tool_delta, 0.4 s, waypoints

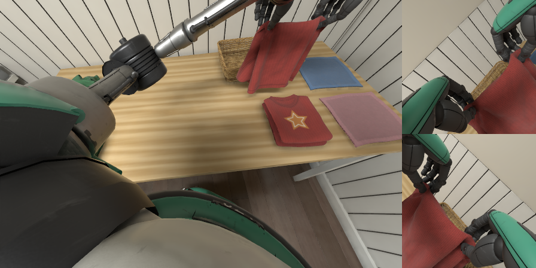R 345 200 487, -12 93 34, -42 -36 83, 2, tips 18 42 123, 24 60 126, 4 59 126, -13 53 122, -28 53 109. L 193 194 474, 3 94 35, -26 34 -90, 0, tips 17 -46 121, 22 -62 126, 4 -61 125, -13 -54 122, -27 -56 109. Base. Head 26 54. Camera 492, -4 87 50, 100 5 0

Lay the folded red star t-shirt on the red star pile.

R427485512489495501498t502529485i496480492m501487494r500498499l500500500 L560464523511497502501t502477487i498521491m501508496r500500500 B500500500
